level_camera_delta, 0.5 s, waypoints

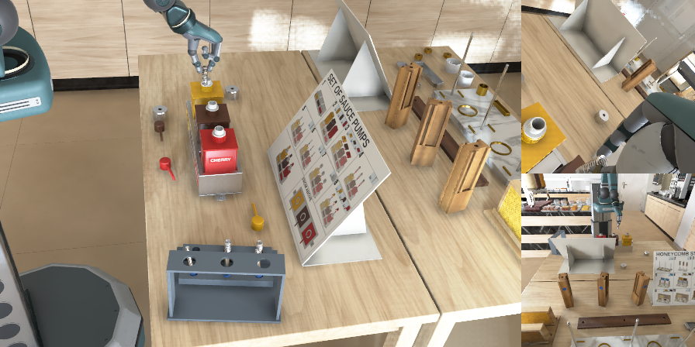R -95 670 1214, 0 100 -1, 92 0 40, 3, tips 15 33 124, 16 58 126, 7 44 63. Base. Camera 1723, 4 64 77, 100 -7 0

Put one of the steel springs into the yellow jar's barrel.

R497521585500484500497t500507498i501493497m500500500 B500500500
